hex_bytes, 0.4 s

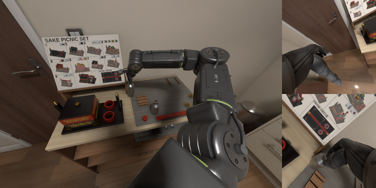R -70 351 497, 0 100 0, -38 0 92, 9, tips 13 24 104, 13 53 105, 6 38 53, -8 35 47, -18 35 43. L -506 167 -36, 0 100 0, 67 0 -74, 81, tips 13 10 103, 18 -89 104, 3 -90 105, -11 -90 102, -24 -88 86. Base. Head -42 43. Camera 1330, 0 68 73, 100 0 0

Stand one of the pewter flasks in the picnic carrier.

CC47667A07EE7FE75AFFF8008008008008008008008008008008008008008008007FB7FE802800800800000800800800800800800800800800800800800800800800800800800800800
